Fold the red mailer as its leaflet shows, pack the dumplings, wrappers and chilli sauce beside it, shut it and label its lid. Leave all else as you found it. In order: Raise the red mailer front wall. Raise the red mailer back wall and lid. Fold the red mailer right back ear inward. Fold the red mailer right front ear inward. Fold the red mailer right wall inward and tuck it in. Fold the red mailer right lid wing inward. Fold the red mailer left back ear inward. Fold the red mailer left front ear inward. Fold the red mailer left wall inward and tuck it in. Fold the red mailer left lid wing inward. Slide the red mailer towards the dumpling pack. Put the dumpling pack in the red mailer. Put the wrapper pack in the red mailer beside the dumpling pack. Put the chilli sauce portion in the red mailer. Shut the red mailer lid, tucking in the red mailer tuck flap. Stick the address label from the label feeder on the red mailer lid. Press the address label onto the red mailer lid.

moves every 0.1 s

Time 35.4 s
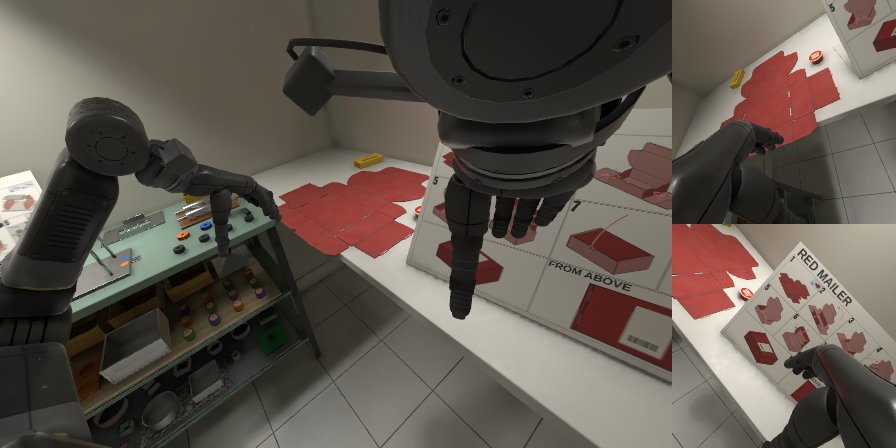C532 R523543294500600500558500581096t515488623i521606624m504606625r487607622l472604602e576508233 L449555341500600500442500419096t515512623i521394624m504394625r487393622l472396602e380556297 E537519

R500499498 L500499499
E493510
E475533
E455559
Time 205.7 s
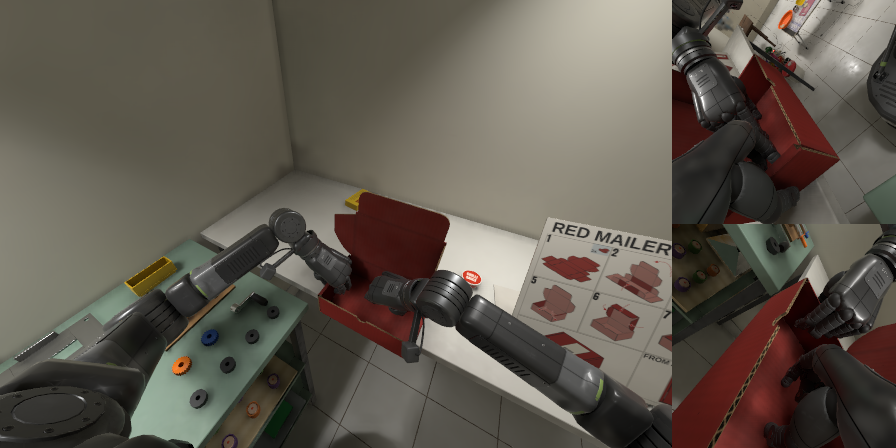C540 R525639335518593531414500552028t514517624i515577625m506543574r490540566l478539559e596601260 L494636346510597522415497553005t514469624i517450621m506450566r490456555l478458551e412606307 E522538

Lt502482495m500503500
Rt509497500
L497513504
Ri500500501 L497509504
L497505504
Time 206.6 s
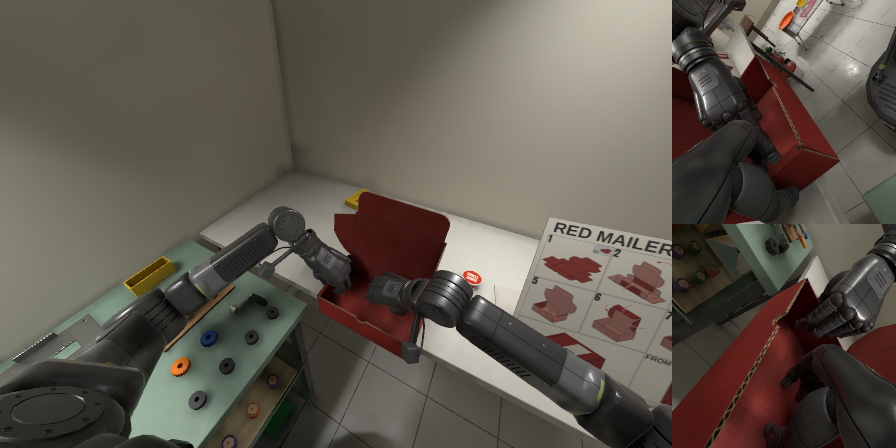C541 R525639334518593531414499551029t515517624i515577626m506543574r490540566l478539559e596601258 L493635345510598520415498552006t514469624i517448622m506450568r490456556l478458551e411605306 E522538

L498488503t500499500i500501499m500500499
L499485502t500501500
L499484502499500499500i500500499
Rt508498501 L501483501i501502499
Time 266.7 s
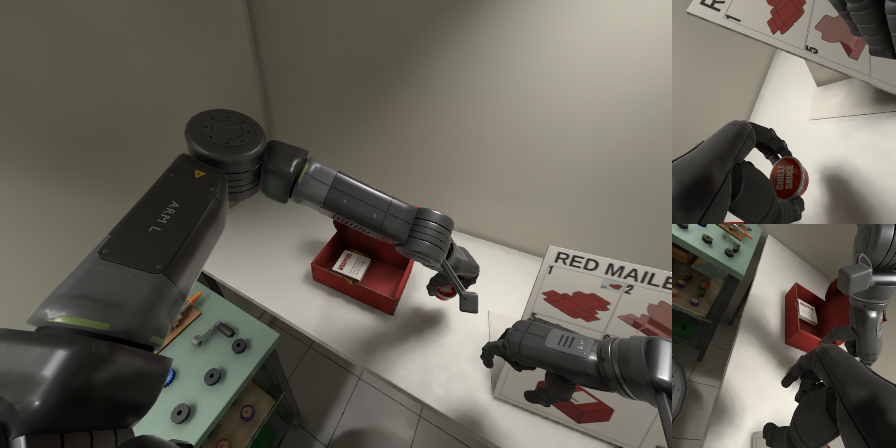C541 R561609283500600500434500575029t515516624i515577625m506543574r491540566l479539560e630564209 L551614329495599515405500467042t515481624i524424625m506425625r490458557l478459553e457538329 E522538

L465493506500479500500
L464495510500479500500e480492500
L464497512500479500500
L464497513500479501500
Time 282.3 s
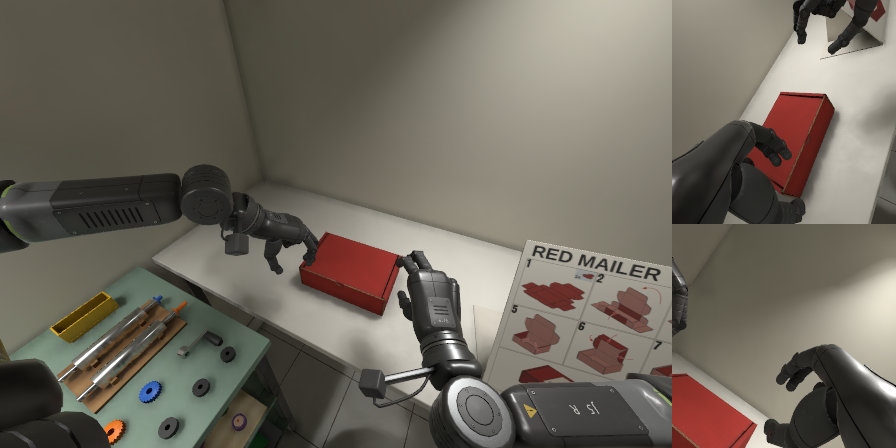C540 R523596321491563577507423564038t516523624i523575625m506575624r490540564l479540558e605585267 L469601335500600500412500452047t515484625i524422625m506422625r490460566l479461559e377543291 E516538

Rm500496499r500500497 E378491
Rt500504499r500500497l501501498 E360489
Rt500501500l501501498 E354488
Rr500501497l501501498 E361489
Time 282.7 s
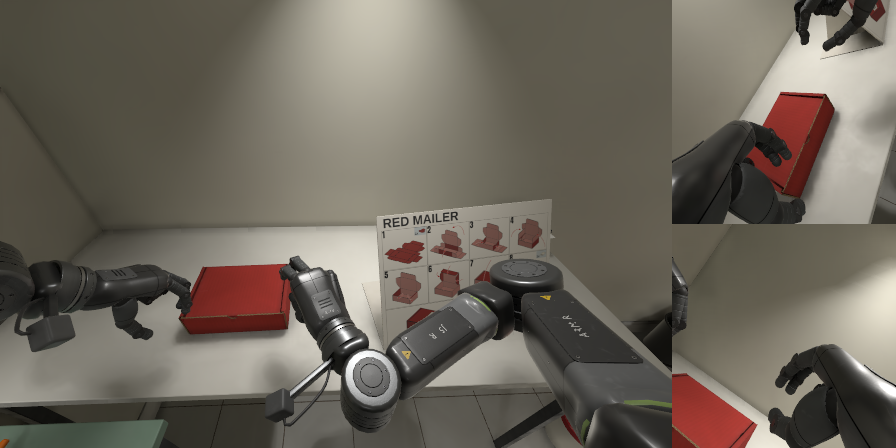C538 R470597321452563561473423558025t516532622i523571624m506571623r490540560l479540555e568586318 L416602304500600500451500413047t515484625i524423625m506422625r490460566l479461559e361544218 E485535

Rr500501497l500500498 E381491
Rl500500498 E411493
Rr500501498l500500498 E447496
Rl500501498
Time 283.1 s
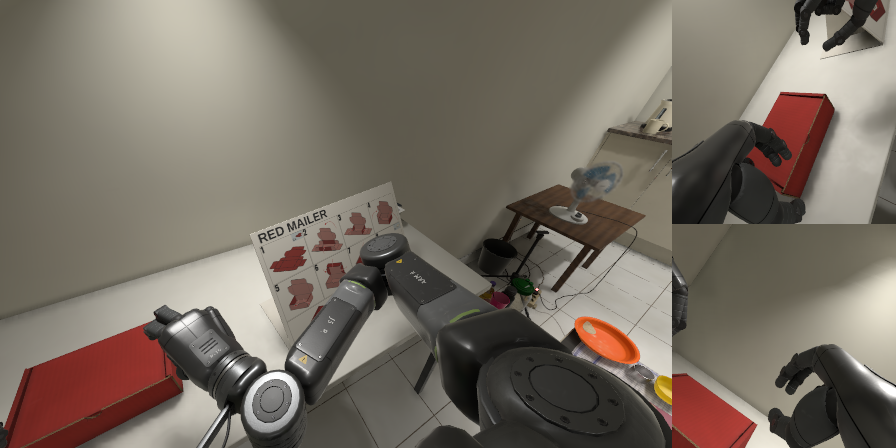C536 R432598301431563535451423541025t516531622i523571624m506571623r490541557l479541552e523587339 L391603263500600500492500400047t515484625i524423625m506422625r490460566l479461559e377546162 E460533

Rr499501499
Rr499501499
Rr500501499
hold
Rr500501500
hold
Rt499488503i500503501m500503502r500498507l501498506
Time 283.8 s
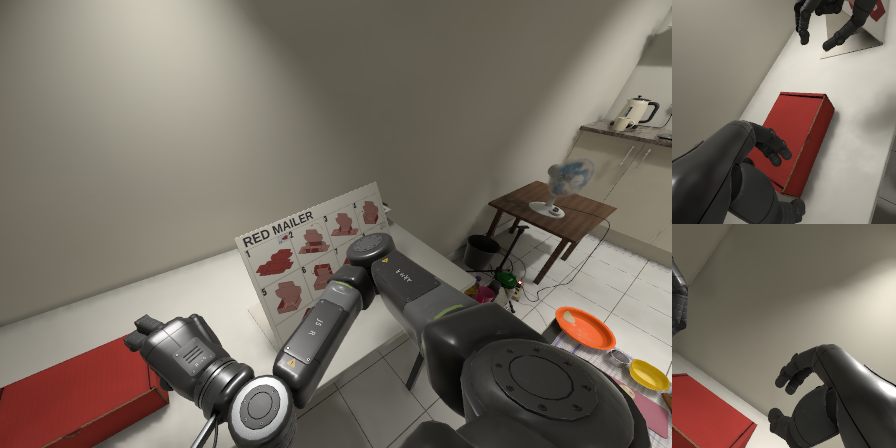C535 R430598299430563533449423540025t516531622i523571624m506571623r490543556l478542551e519587340 L390603259500600500495500400047t515484625i524423625m506422625r490460566l479461559e379546158 E458533

Rt499482503i500508501m500508502 B499496500
Ri500508500m500508501l500499505 B498489499
Ri500505500r500500502 B496479498
Rr500500502l500500502 B493470498
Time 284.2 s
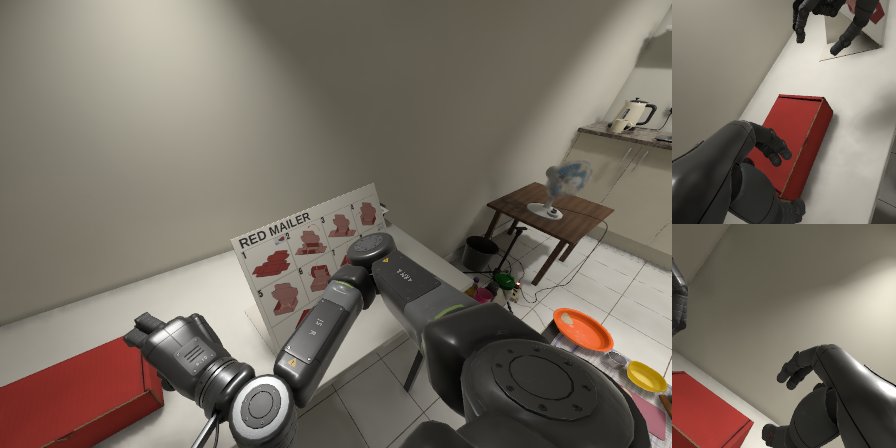C535 R431598299430563533449423540050t515514625i523580625m506580625r490541563l478540557e521587341 L391603260501600500495501400047t515484625i524423625m506422625r490460566l479461559e381546160 E458533

Rr500500502 B491462498
Rr500500502l500500502 B490455497
Rr500500502 B489449496
B487443496
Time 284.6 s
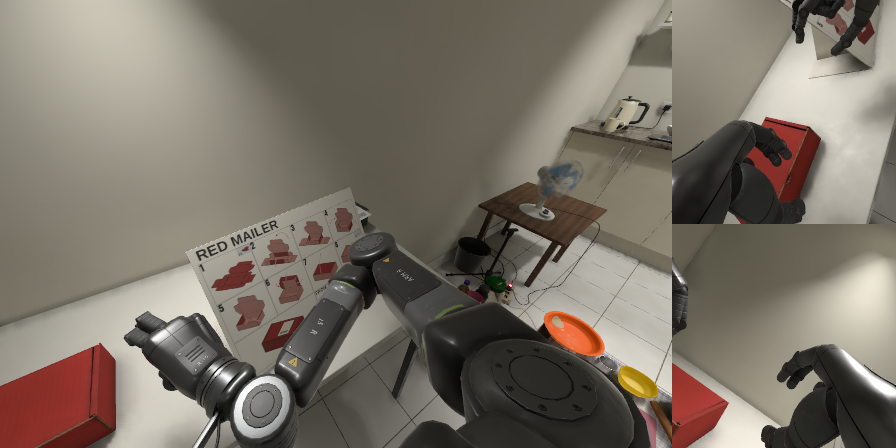C535 R430598299430563533449423540052t515513625i524580625m506580625r490541565l478540559e520587340 L390603260500600500495500400047t515484625i524422625m506422625r490460566l479461559e380545159 E458533

B486439496
B485435496
B485433496
B485430495
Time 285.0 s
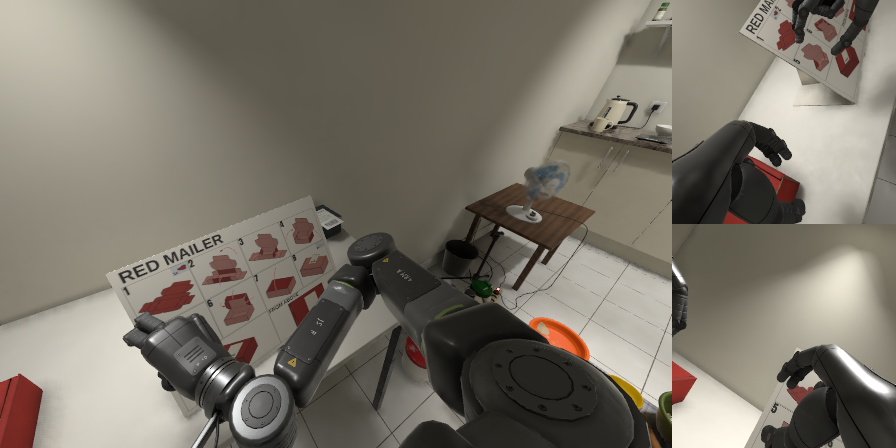C535 R430598299430563533450423540052t515513625i524580625m506580625r490541566l478540559e523587342 L390603259500600500495500400047t515484625i524422625m506422625r490460566l479461559e383545161 E458533

B484430495
B484431495
B485434496
L500499499 B486437496
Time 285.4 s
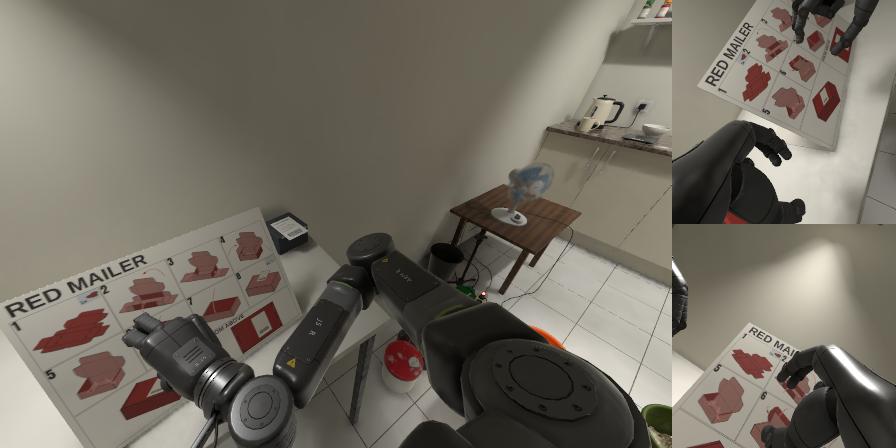C535 R430598298430563533450423540052t515513625i524580625m506580625r490541566l478540559e519587340 L390603259500600500495500400047t515484625i524422625m506422625r490460566l479461559e379546158 E458533

B487442496
B488447496
B490454497
B491460497
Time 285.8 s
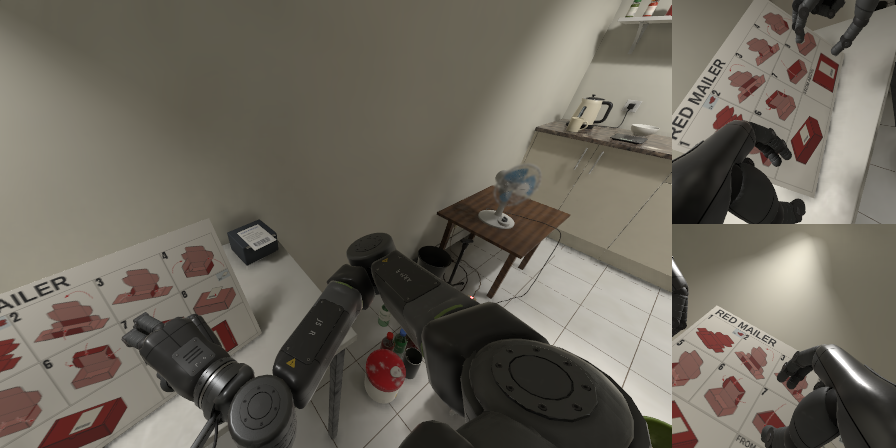C535 R430598298430563533450423540052t515513625i524580625m506580625r490541566l478540559e521587341 L390603259500600500495500400047t515484625i524422625m506422625r490460566l479461559e381546159 E458533

B493469498
B495477498
B497486499
B499494500
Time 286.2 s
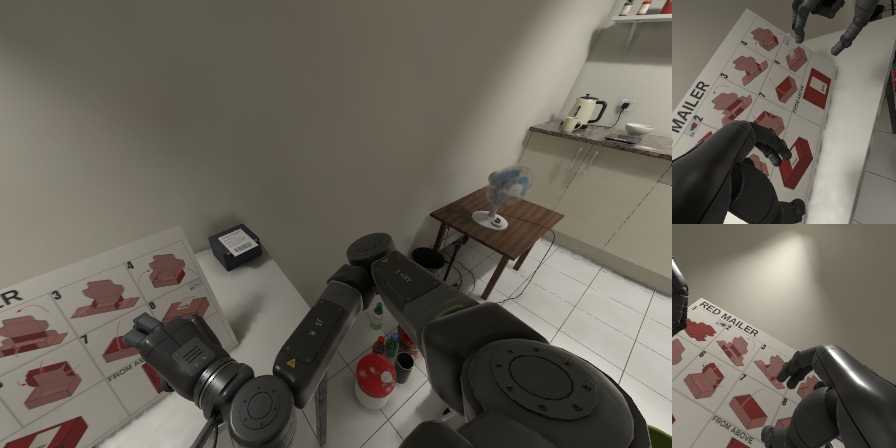C535 R430598298430563533450423540052t515513625i524580625m506580625r490541566l478540559e518587339 L389603259500600500495500400047t515484625i524422625m506422625r490460566l479461559e378546158 E458533

hold
hold
hold
hold
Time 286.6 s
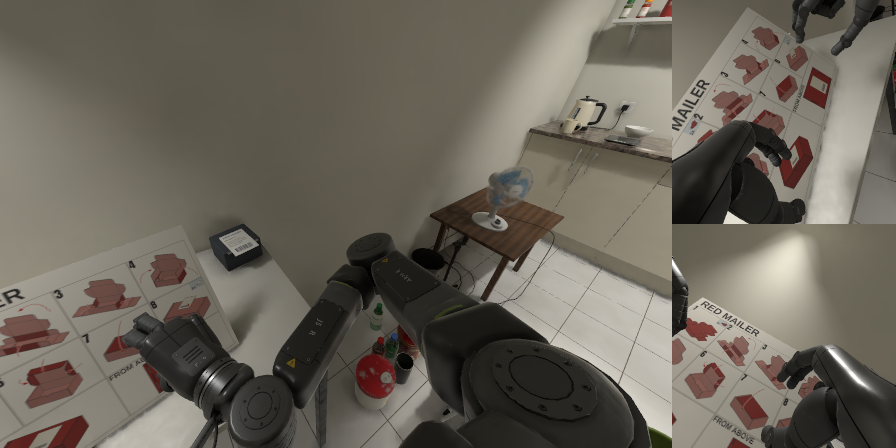C535 R430598299430563533449423540052t515513625i524580625m506580625r490541566l478540559e520587340 L390603259500600500495500400047t515484625i524422625m506422625r490460566l479461559e380546158 E458533

hold
R513504520501502501500t500503499i500499500m500499500
R523510539501503502500t500508499i500496500m500497500r500500498l501500499e550491511
R532514552502504502500t500501500i500499500m500499500r500499500l501499500e567486511
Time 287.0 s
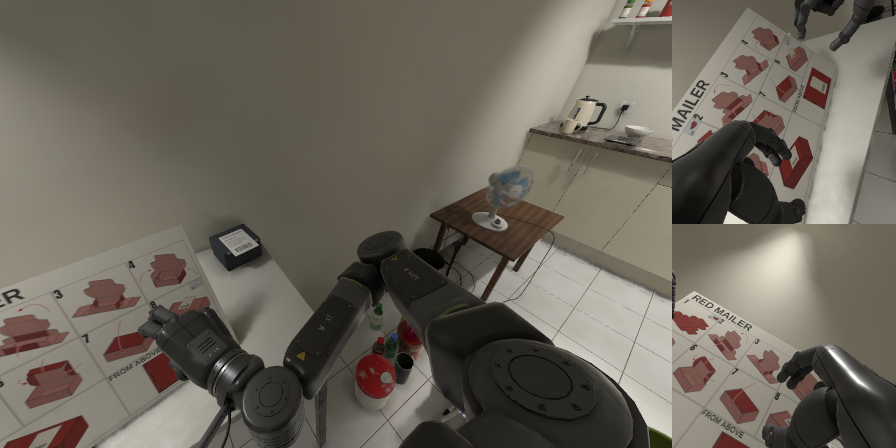C535 R434600305430562535451423540047t515517624i524579625m506579625r490541566l478540559e528586342 L390603259500600500495500400047t515484625i524422625m506422625r490460566l479461559e380546158 E458533

R533513553502504502500t500507500i500496500m500496500r500500499l500500499e567484506
R532513551502504502500t499500500i500498500m500498500r500500501l500500501e562485500
R530513551501504502500t500503500i500498500m500498500e558485496
R529514552501504502500t501510498i500494499m500495499r500500498l500500499e552484493
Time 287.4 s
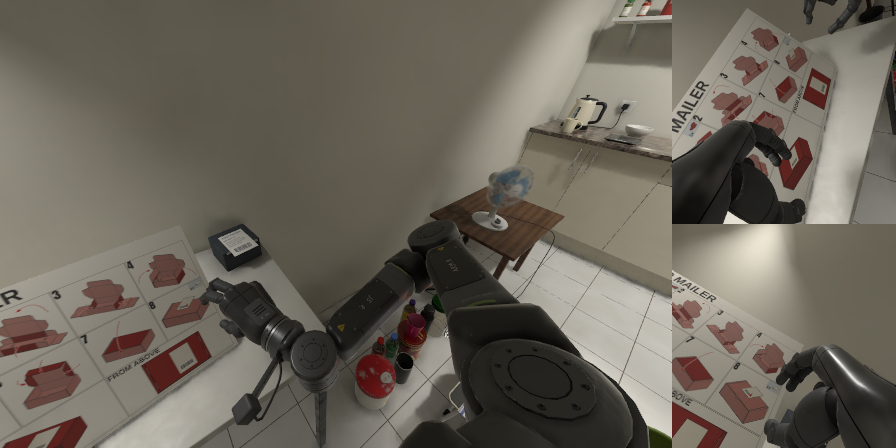C535 R446605325430559540455420541041t515520624i523576625m506576625r490540566l479539560e552580342 L390603259500600500495500400047t515484625i524422625m506422625r490460566l479461559e379546158 E458533

R526514554502504502500t500502500i500496500m500496500r499500500l500499500
R519515555502504502500t500503500l501500500
R512516557502503503500t499498501r500500501l500500501
R501516557503502503500t500501500i500499500m500499500
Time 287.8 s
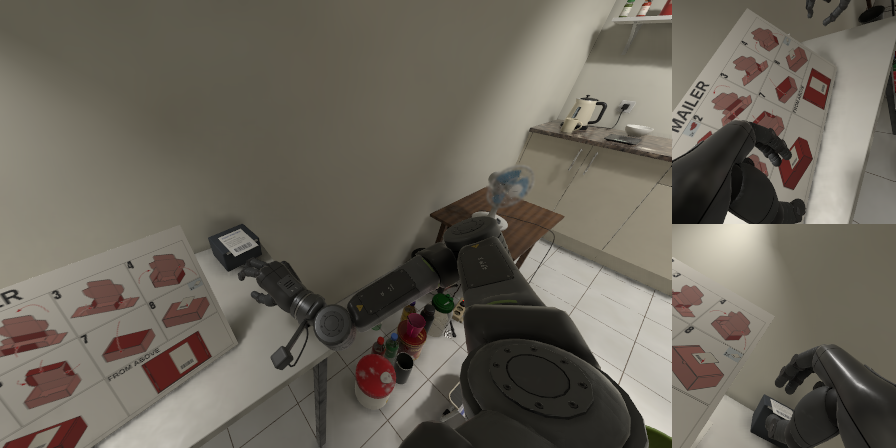C535 R453611347430556545460418541033t515525624i523572625m506572625r490540566l479539559e566576339 L390603259500600500495500400047t515484625i524422625m506422625r490460566l479461559e379546158 E458533

R493516557503501503500t500508498i500495499m500495499r500500498l500500498e492502502
R484517556503501502500t500501500i500497500m500497500r500500501l501500500e481504506
R481517556502501502500t500504500i500498500r500500499l501500500e475507507
R479516555502501502500t500497501m500500501r500500501l500500501e471510506
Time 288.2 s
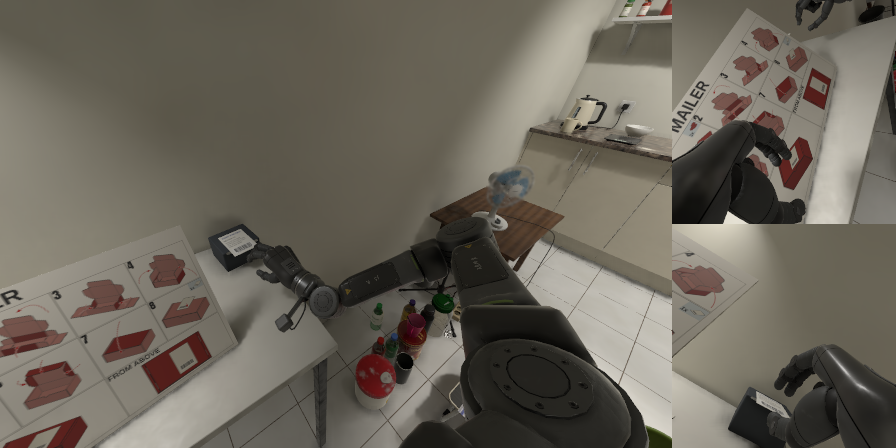C535 R449618369429552548463415538026t515528624i523569625m506569625r490540565l479539559e561577341 L390603259500600500495500400047t515484625i524422625m506422625r490460566l479461559e379546158 E458533

R480515551503500503500t500502500i500498500m500498500e471511505
R487509533t501510497i499494499m500494498r500500498l500500498
Rt500501500i501500500m500499500r500500501l501500500
R499498501t499496501i500501501r500500501l500500501
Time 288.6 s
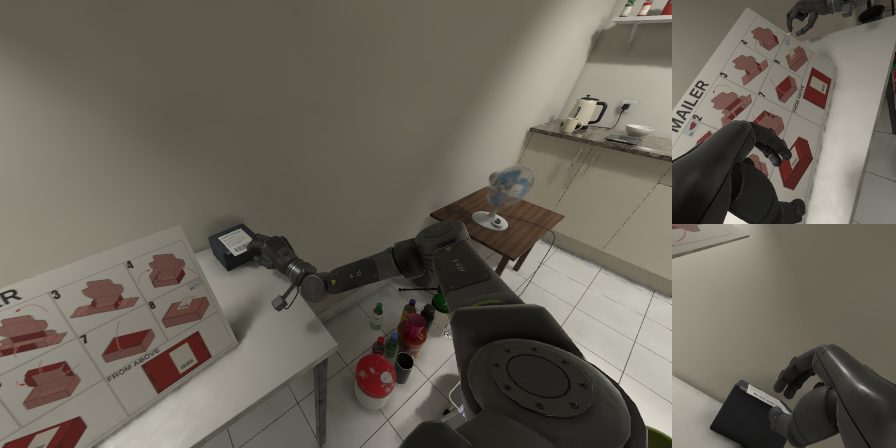C535 R444622383428549549465413536017t516534623i523565625m506565624r490540565l479539558e553580342 L390603259500600500495500400047t515484625i524422625m506422625r490460566l479461559e379546158 E458533

Rt499493502
hold
R494502506t500499500i500499499m500499500
R484509517
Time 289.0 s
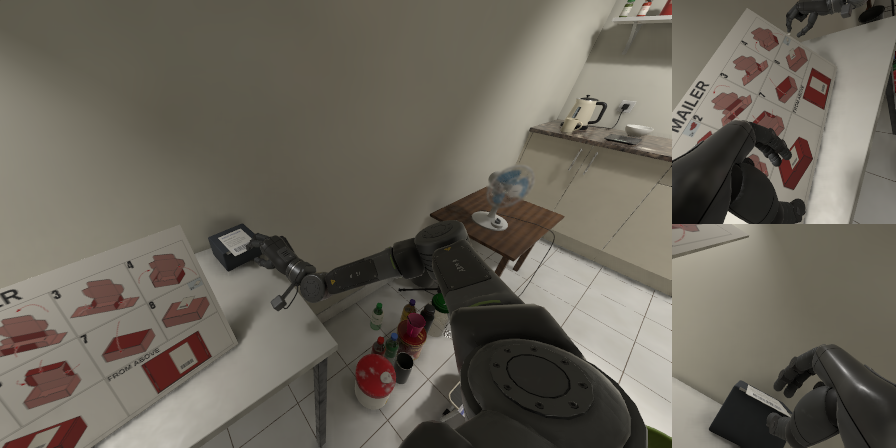C535 R443622383428549549465413536025t515527624i523567626m506567625r490540566l478539560e552580342 L390603259500600500495500400047t515484625i524422625m506422625r490460566l479461559e379546158 E458533

R476510524t500502500i500499500m501500500
R477506524t501506499i500497500m500499499r500500499l501500499
R483501517t500502500i500499500m500498500r500500501l501500500
R493499508t500501500m500499500r500500501
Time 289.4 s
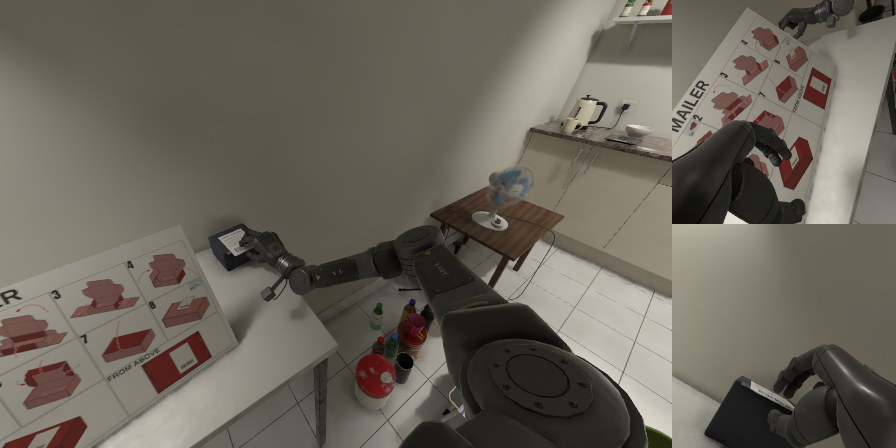C535 R435625392428549549465413536019t515531624i523564625m506565625r490540566l479539559e542584342 L390603259500600500495500400047t515484625i524422625m506422625r490460566l479461559e379546158 E458533

R499498502t500504499i500498500m500497500r500500499l500500499
Rt500499500i500501500m500501500r500500499l500501500
R501498500t500503500i500498500m500498500r500500499l500500499
Rt500499501r500500501l500500501
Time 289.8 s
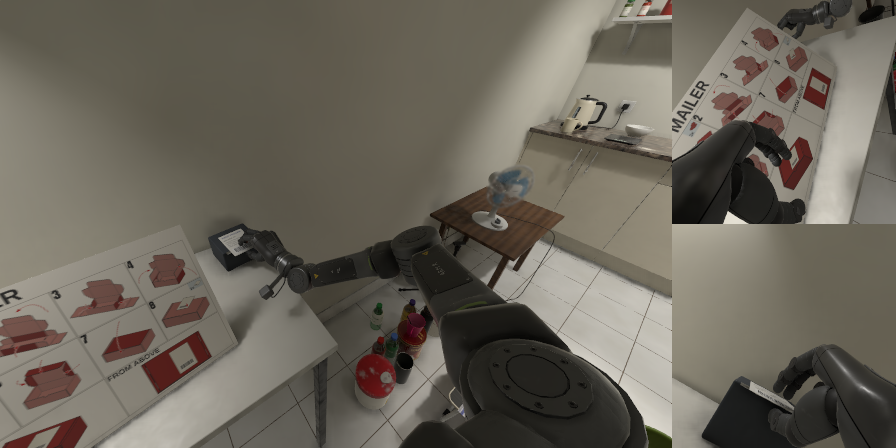C535 R434625393428549549465413536017t515532624i523564625m506564625r490540565l479539559e541584342 L390603259500600500495500400047t515484625i524422625m506422625r490460566l479461559e379546158 E458533

Rt500503500i500496500m500496500
Rt500503500i500496500m500496500
Rt500504500i500496500m500496500
Rt500503500i500496500m500496500
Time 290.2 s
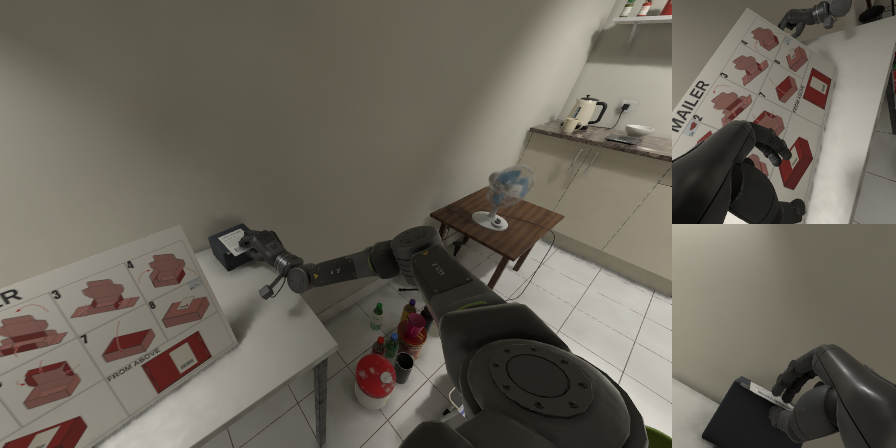C535 R434625393428549549465413536008t515536624i523559625m506559625r490540566l478539560e541584342 L390603259500600500495500400047t515484625i524422625m506422625r490460566l479461559e379546158 E458533

Rt500503500i500496500m500496500
Rt500503500i500496500m500496500
Rt500503500i500495500m500496500
Rt499504500i500495500m500501500
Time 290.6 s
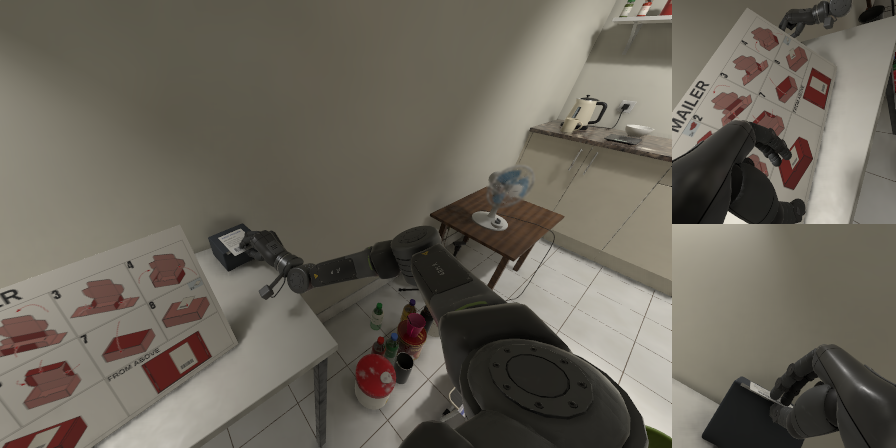C535 R434625393428549549465413536002t515538624i524554626m506555626r490540566l478539560e541584342 L390603259500600500495500400047t515484625i524422625m506422625r490460566l479461559e379546158 E458533

Rt500501499i500500499m500499499
Rt500505498i499499499m500497499r500500498l500500499
Rt501509497i499496498m500495498r500500497l501500497
Rt501510497i499494498m499495498r500500497
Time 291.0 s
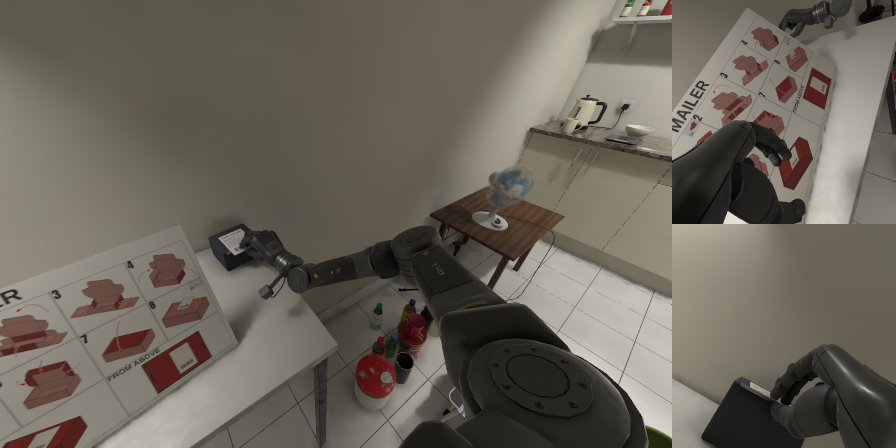C535 R434625393428549549465413536000t515540624i524554625m507555625r490540564l479539558e542584342 L390603259500600500495500400047t515484625i524422625m506422625r490460566l479461559e379546158 E458533

Rm499494498r500500497l501501497
Rt501508497m499494497r500500497
R503495497r500500497l500500498e503494501
R508487491r500500497l500500498e512489502
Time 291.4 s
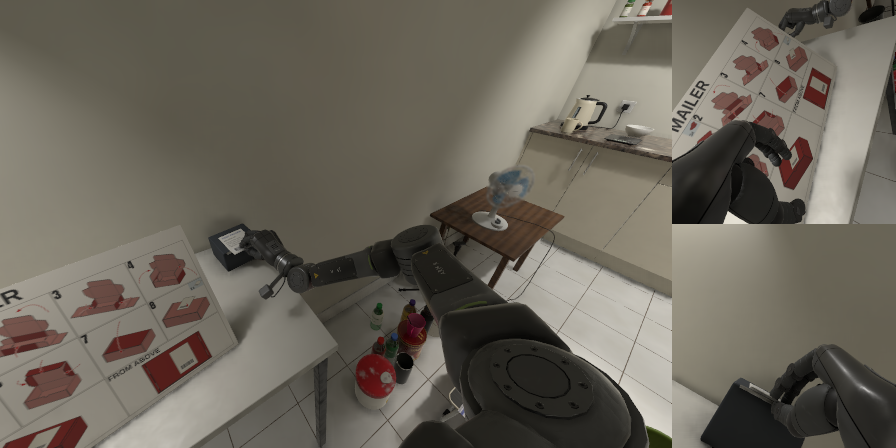C535 R434624393428549549465413535000t515541623i524553625m506554625r490540561l479540555e542584342 L390603259500600500495500400047t515484625i524422625m506422625r490460566l479461559e379546158 E458533

R514477486l500500498
R519470481i499495498r500501497l500501498
R518464483
R517464482m500496499l500501498
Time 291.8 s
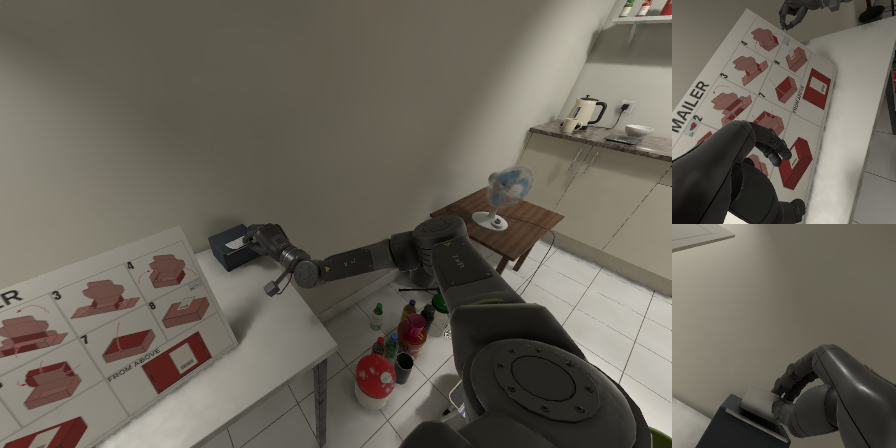C535 R440613387428549549465413536000t515542623i524553625m506553624r490541558l478541553e551578343 L390603259500600500495500400047t515484625i524422625m506422625r490460566l479461559e379546158 E458533

R516464483r500501499
R516463482e527480497
R514461482e523479497
R511458482r499501499e520479497
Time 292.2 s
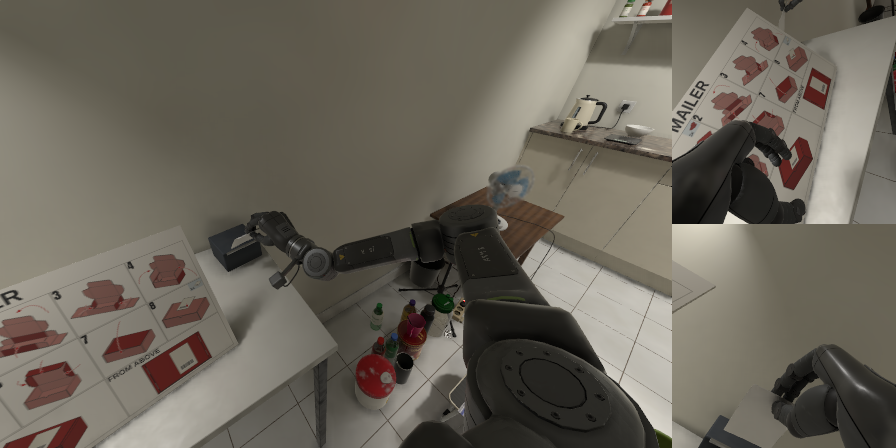C535 R446599380428549549465413536000t515541623i524553625m506553625r490542557l478541551e561570342 L390603259500600500495500400047t515484625i524422625m506422625r490460566l479461559e379546158 E458533

R505454481
R499450481
R494446480
R491445481e500478502
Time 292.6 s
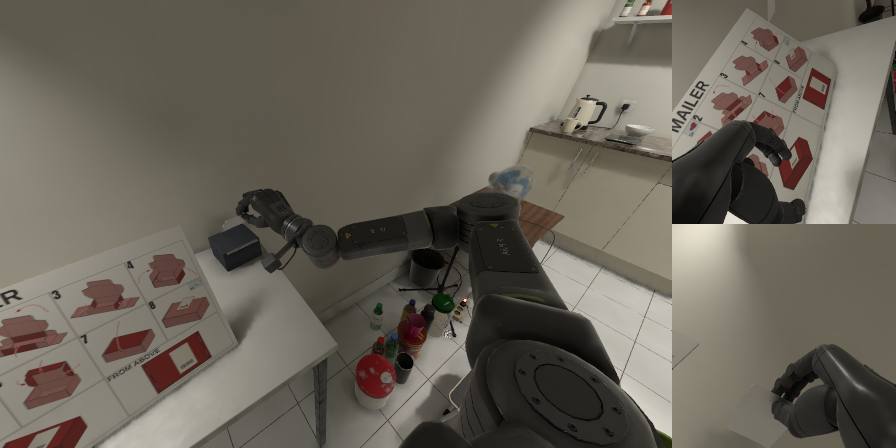C535 R446579372428549549465413536000t515541623i524553625m506553625r490542556l478541551e566563341 L390603259500600500495500400047t515484625i524422625m506422625r490460566l479461559e379546158 E458533

R490445481500499500500
R489445481
R490445481
R490445481e489475502 Le500499500
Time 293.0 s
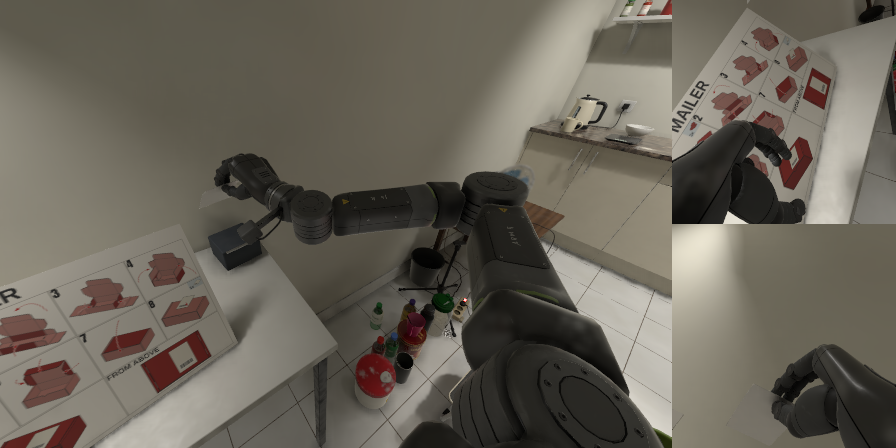C535 R442558365428549548465413536000t515541623i524553625m506553625r490542556l478541551e564554342 L390602259500600500495500400047t515484625i524422625m506422625r490460566l479461559e379545158 E458533

R492456485e491478502
R496476491
hold
R500499500
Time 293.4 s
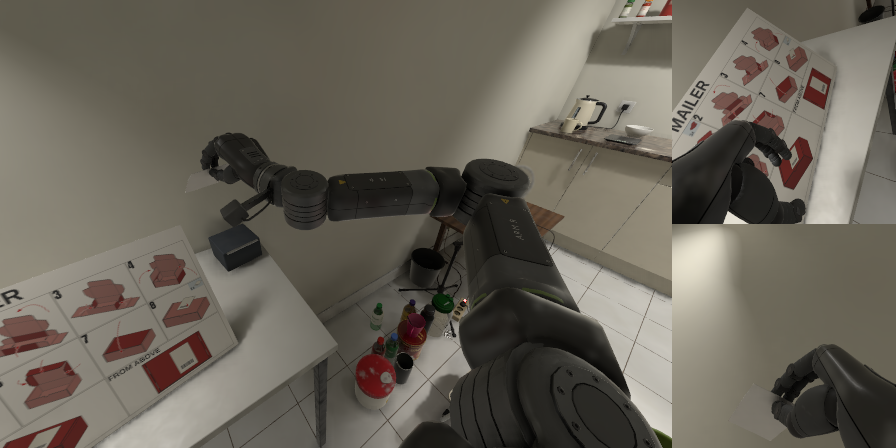C535 R440550362428549548465413536000t515541623i524553625m506553625r490542556l478541551e562549343 L390603259500600500495500400047t515484625i524422625m506422625r490460566l479461559e379546158 E458533

hold
E502500
E517501
E545504
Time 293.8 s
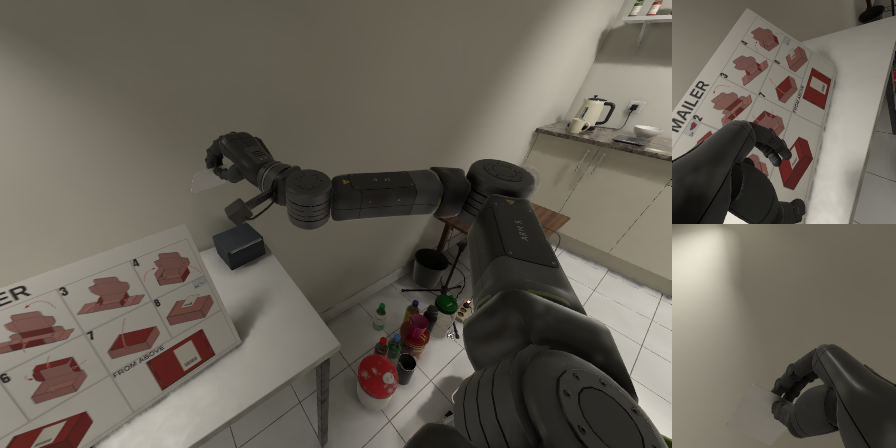C536 R444550364429549551466413537000t515541623i524553625m506553625r490542556l478541551e565549340 L391603263500600500492500400047t515484625i524422625m506422625r490460566l479461559e377546162 E460533

E580507
E611510
E633511
E641512
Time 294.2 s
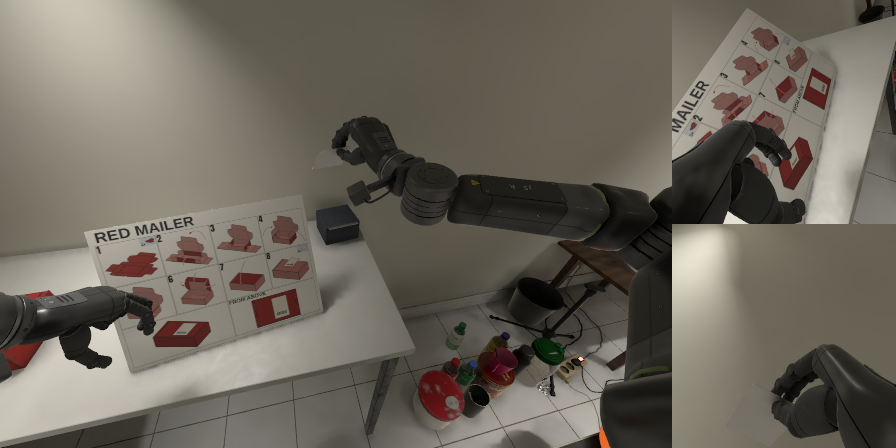C538 R511548373459549577486413548000t515541623i524553625m506553625r490542556l478541551e609548298 L418602306500600500448500415047t515484625i524422625m506422625r490460566l479461559e361545222 E486535

E635512
E615510
E583507
hold
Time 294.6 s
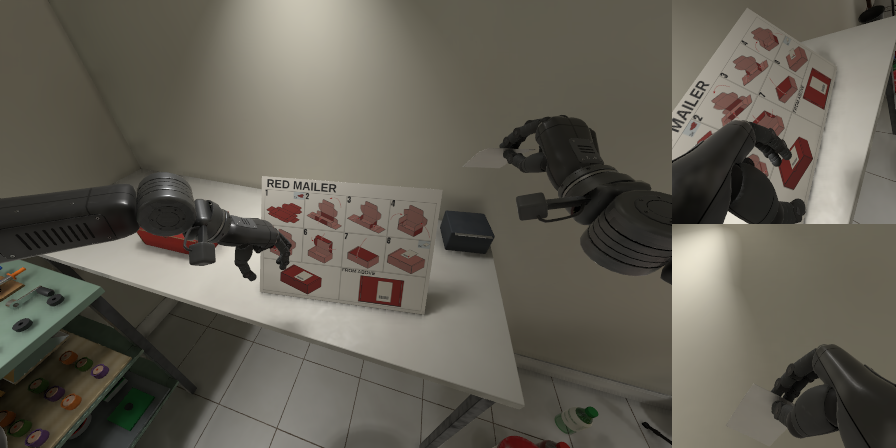C541 R577547351498549587509413549000t515541623i524553625m506553625r490542556l478541551e629547239 L463600333500600500415500447047t515484625i524422625m506422625r490460566l479461559e374543285 E513538

hold
hold
hold
Ri498494498m500496498r500501499
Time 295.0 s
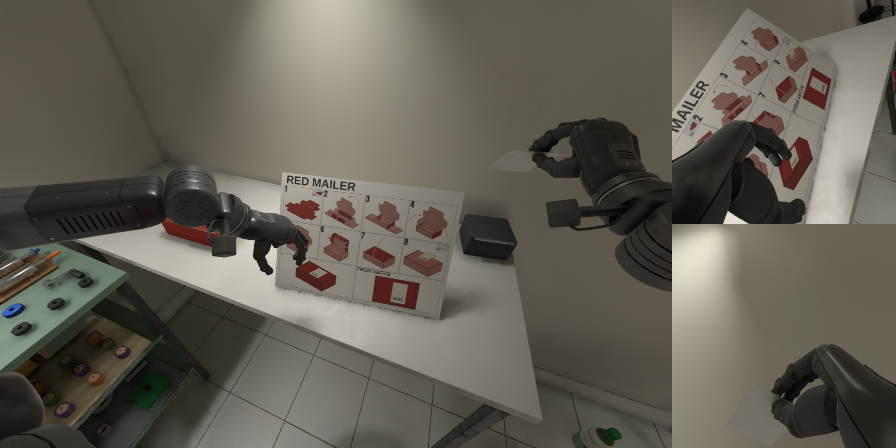C541 R582547347502549587512413549000t515541623i524553625m506553625r490542556l478541551e630547234 L468600335500600500413500451047t515484625i524422625m506422625r490460566l479461559e377543290 E516538

hold
hold
B500501500
B501506500
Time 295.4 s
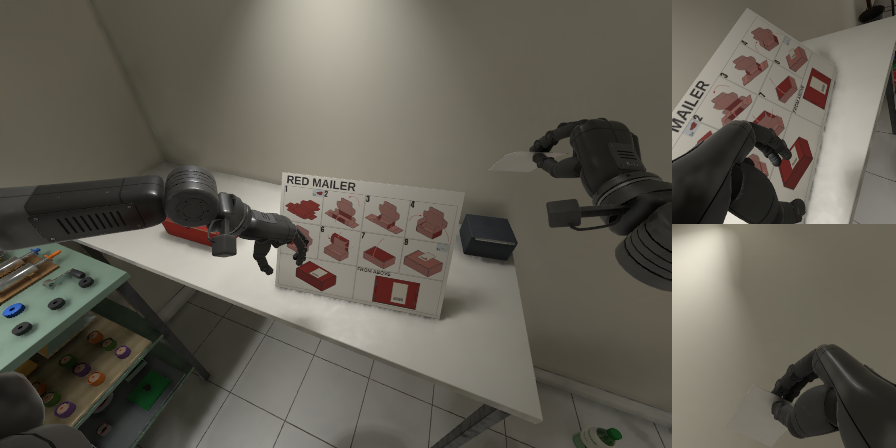C541 R582547347502549587512413549000t515541623i523552625m506553625r490543556l478541551e630547234 L468600335500600500413500451047t515484625i524422625m506422625r490460566l479461559e377543290 E516538

B503514501
B504523501
B505530501
B507538501
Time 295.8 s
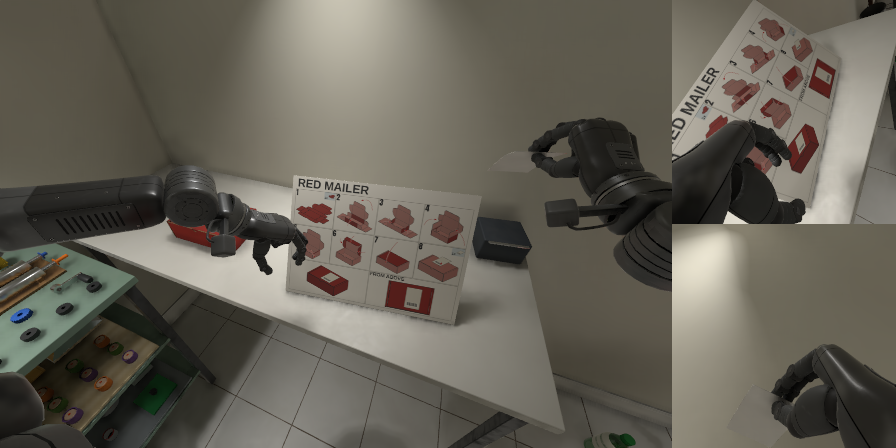C541 R581547348502549587512413549000t515541623i523552625m506553625r490543556l478541551e631547233 L467600335500600500413500451047t515484625i524422625m506422625r490460566l479461559e377544289 E516538

B508545502
B509551502
B509555502
B510559502
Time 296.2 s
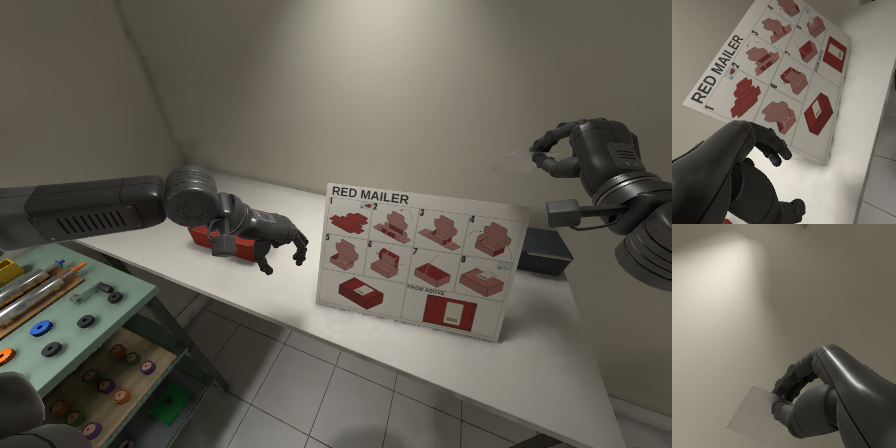C541 R582547347502549587512413549000t515541623i523552625m506553625r490543556l478541551e632547232 L468600335500600500413500451047t515484625i524422625m506422625r490460566l479461559e379543289 E516538

B511563502
B512565502
B512567503
B512567503
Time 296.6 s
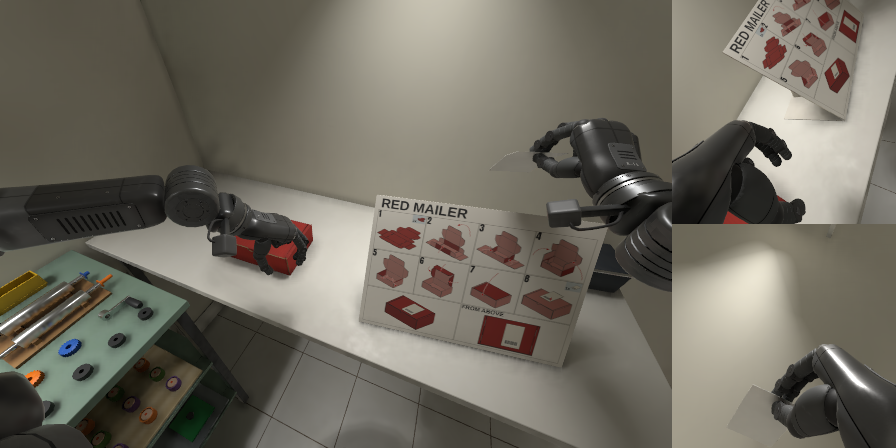C541 R582547347502549587512413549000t515541623i523552625m506553625r490543556l478541551e633547232 L468600335500600500413500451047t515484625i524422625m506422625r490460566l479461559e380543288 E516538

B511566502
B511564502
B511563502
B510558503
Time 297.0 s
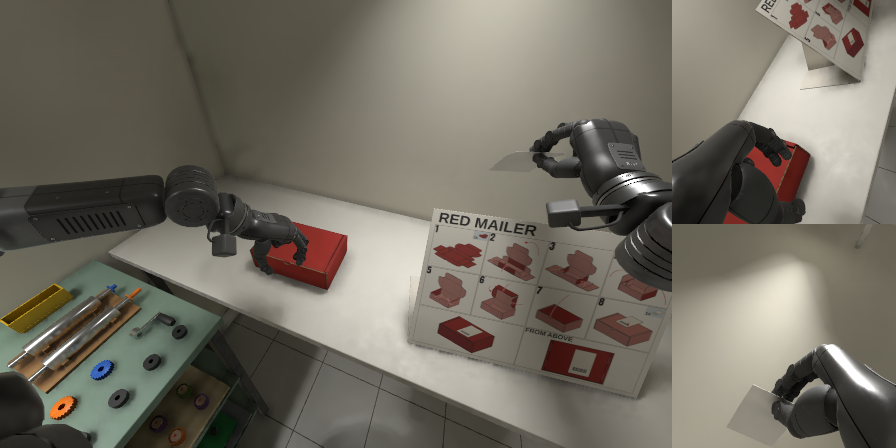C541 R582547347502549587512413549000t515541623i523552625m506553625r490543556l478541551e633547232 L468600335501600500413500451047t515484625i524422625m506422625r490460566l479461559e380543288 E516538

B509554502
B509548502
B508541501
B506534501
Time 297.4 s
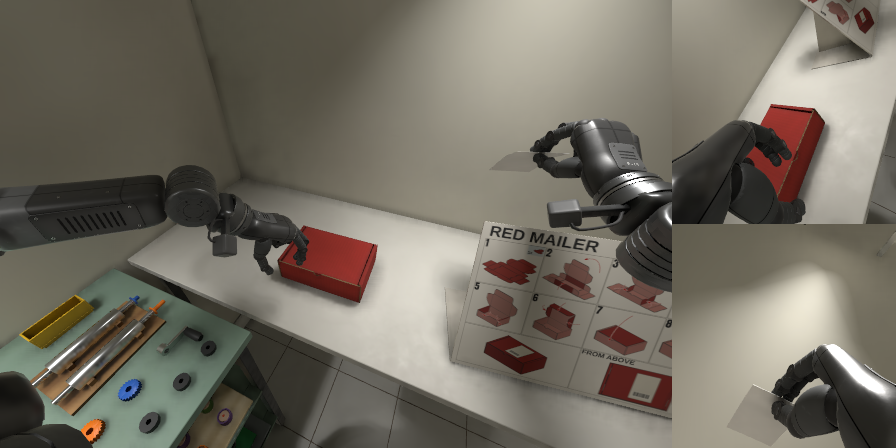C541 R582547347502549587511413549000t515541623i523552625m506553625r490543556l478541551e633547232 L469601334501600500413500451047t515484625i524422625m506422625r490460566l479461559e379543289 E516538

B504527501
B503519501
B502511501
hold
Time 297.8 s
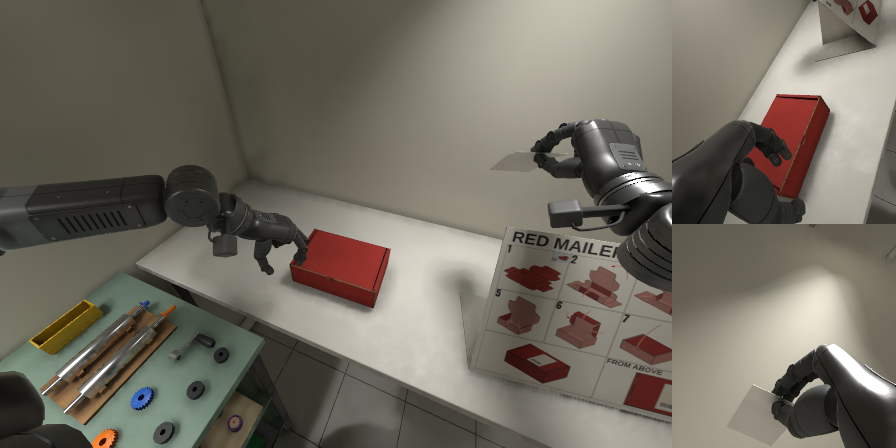C541 R583547347502549587512413549000t515541623i523552625m506553625r490543556l478541551e631547233 L469600334501600500413500451047t515484625i524422625m506422625r490460566l479461559e378543290 E516538

hold
hold
hold
hold
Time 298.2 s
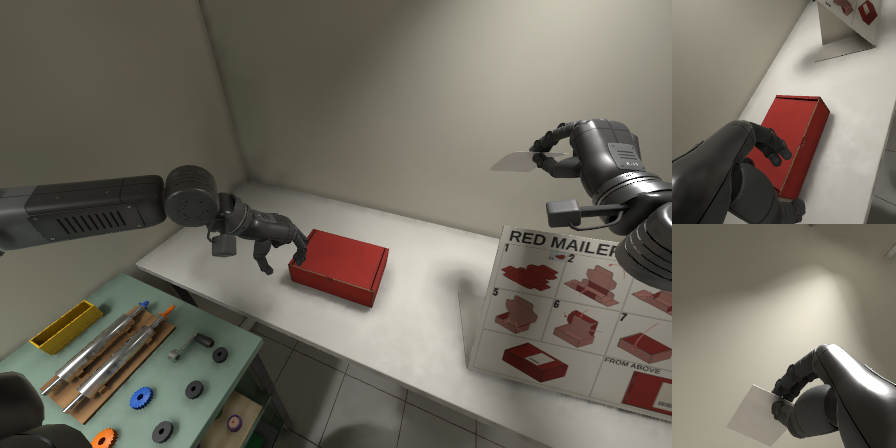C541 R582547347502549587512413549000t515541623i523552625m506553625r490543556l478541551e629547234 L468600335500600500413500451047t515484625i524422625m506422625r490460566l479461559e376543290 E516538

hold
hold
hold
hold
R479501501500501500500 L502501509500504499500t500499500
